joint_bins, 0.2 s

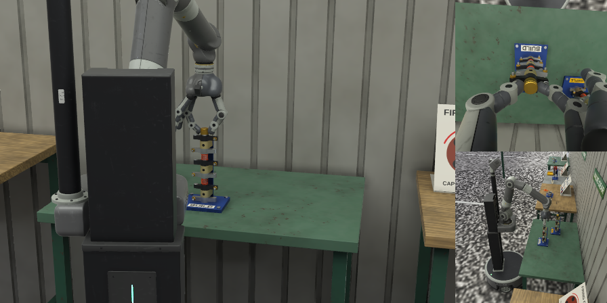R joints 32 8 16 112 -22 71 -113, 487 -137 260, 0 0 -100, 22 98 0, 20, tips 0 -24 176, 30 95 176, 0 20 177, -30 94 176. Torso joints 715. Base. Camera -1556 -236 757, 96 1 -27, 1 -100 1

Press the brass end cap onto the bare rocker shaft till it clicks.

128 129 128 128 128 127 129 8 128 131 127 128 128 128 128 124 127 128 128 128 128 128 128 128
